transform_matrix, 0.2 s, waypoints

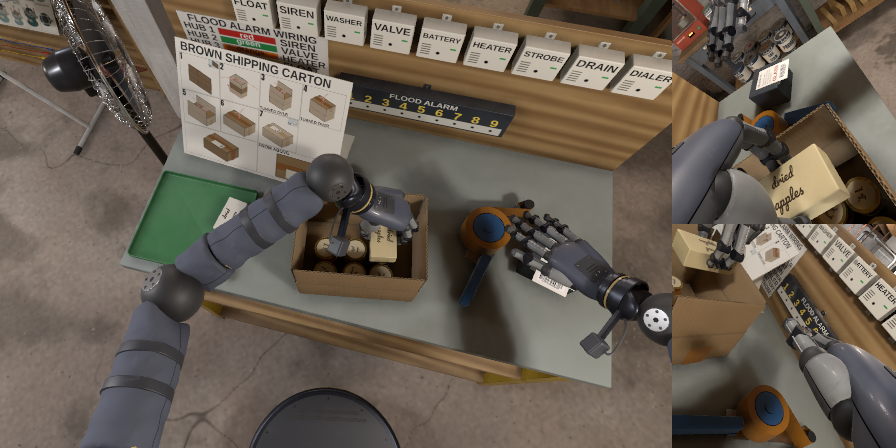R 473 -390 231, 19 13 -97, 80 56 23, 27, tips 55 104 74, 26 141 100, 4 151 106, -17 144 98, -40 123 85. L 533 -111 223, 0 0 -100, 1 100 0, 44, tips 15 -14 124, 24 -74 126, 7 -74 125, -10 -43 56, -22 -41 51. Base. Camera 242 -37 992, 37 3 -93, 5 -100 -1
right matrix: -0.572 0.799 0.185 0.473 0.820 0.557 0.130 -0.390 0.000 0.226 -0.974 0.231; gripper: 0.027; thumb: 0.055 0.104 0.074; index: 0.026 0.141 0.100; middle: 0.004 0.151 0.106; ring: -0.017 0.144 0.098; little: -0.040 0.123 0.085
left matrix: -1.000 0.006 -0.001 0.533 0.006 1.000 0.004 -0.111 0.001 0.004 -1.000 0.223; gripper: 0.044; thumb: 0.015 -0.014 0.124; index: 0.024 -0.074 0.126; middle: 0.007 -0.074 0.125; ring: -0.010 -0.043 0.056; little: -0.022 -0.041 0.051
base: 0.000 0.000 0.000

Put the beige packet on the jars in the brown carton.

right matrix: -0.572 0.799 0.185 0.473 0.820 0.557 0.129 -0.388 0.000 0.226 -0.974 0.231; thumb: 0.055 0.103 0.075; index: 0.027 0.144 0.096; middle: 0.004 0.154 0.101
left matrix: -1.000 0.030 0.000 0.530 0.030 1.000 -0.004 -0.116 -0.001 -0.004 -1.000 0.178; gripper: 0.030; thumb: 0.016 -0.032 0.122; index: 0.023 -0.065 0.123; middle: 0.006 -0.064 0.122; ring: -0.010 -0.044 0.056; little: -0.021 -0.041 0.051
